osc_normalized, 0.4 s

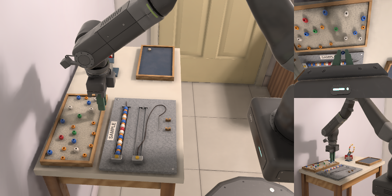R 627 -64 46, 0 1 -100, 2 -100 0, 13. Base. Camera 443 575 637, 6 -75 -66, -100 -7 0

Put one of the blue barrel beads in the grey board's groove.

[-0.479, -0.244, 0.004, 0.003, -0.002, 0.001, 0.83, 0.000, 0.000, 0.000]
